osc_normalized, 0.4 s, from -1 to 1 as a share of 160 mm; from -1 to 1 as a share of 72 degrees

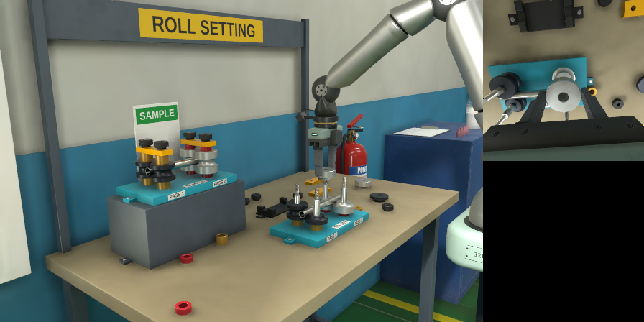R 97 -441 995, 0 0 -100, -100 0 0, 58. Base. Camera 1135 193 1272, -72 -66 -20, -67 74 -3

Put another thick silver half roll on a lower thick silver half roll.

[0.003, 0.003, -0.170, 0.000, 0.000, 0.000, 0.13, 0.000, 0.000, 0.000]
